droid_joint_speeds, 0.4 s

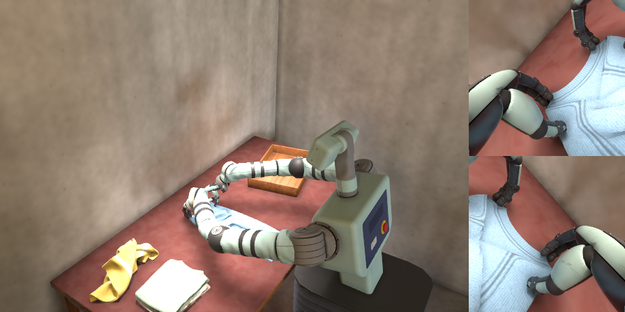R joints 80 29 -58 56 73 -62 52, 712 -70 18, -2 12 -99, 98 20 0, 36, tips 13 15 104, 18 63 105, 3 64 105. L joints 81 28 -59 55 72 -62 52, 712 56 19, -2 -12 -99, -98 21 -1, 35, tips 13 -15 104, 18 -63 105, 4 -63 105. Torso joints 177. Base. Camera -277 1127 1151, 50 -71 -50, -82 -57 -2

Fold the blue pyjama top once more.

[-0.02, -0.03, 0.00, -0.05, -0.01, 0.04, -0.04, 0.55, 0.000, 0.000, 0.000, 0.000, 0.000, 0.000, 0.000, 0.000, 0.000, -0.02, -0.03, 0.00, -0.05, -0.02, 0.04, -0.04, 0.56, 0.000, 0.000, 0.000, 0.000, 0.000, 0.000, 0.000, 0.000, 0.000, 0.000, 0.000, 0.000, 0.000]
